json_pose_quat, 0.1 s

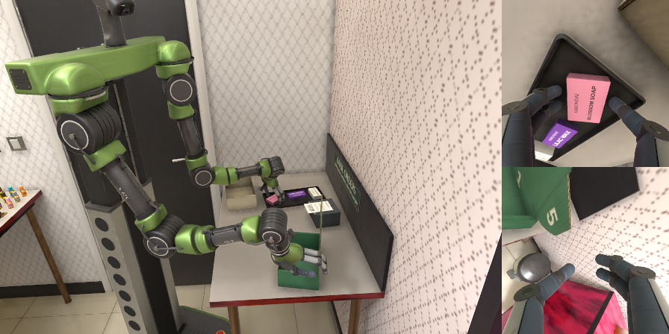R 678 -94 1064, 69 33 -64, 68 -2 73, 30, tips 0 -24 145, 12 23 146, -12 23 146. L 339 533 882, 12 17 -98, -88 48 -3, 69, tips 0 44 146, 12 -42 147, -12 -42 147. Base. Camera 809 -844 1797, -35 82 -45, 93 36 -6
{"right": {"position": [0.678, -0.094, 1.064], "rotation": [0.167, 0.600, 0.678, 0.389], "gripper": 0.030, "thumb": [0.000, -0.024, 0.145], "index": [0.012, 0.023, 0.146], "middle": [-0.012, 0.023, 0.146]}, "left": {"position": [0.339, 0.533, 0.882], "rotation": [0.096, -0.510, 0.854, 0.041], "gripper": 0.069, "thumb": [0.000, 0.044, 0.146], "index": [0.012, -0.042, 0.147], "middle": [-0.012, -0.042, 0.147]}, "base": [0.000, 0.000, 0.000]}

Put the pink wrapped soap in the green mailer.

{"right": {"position": [0.678, -0.093, 1.064], "index": [0.012, 0.022, 0.146]}, "left": {"position": [0.339, 0.533, 0.881], "gripper": 0.060, "thumb": [0.000, 0.039, 0.146], "index": [0.012, -0.037, 0.147], "middle": [-0.012, -0.037, 0.147]}}
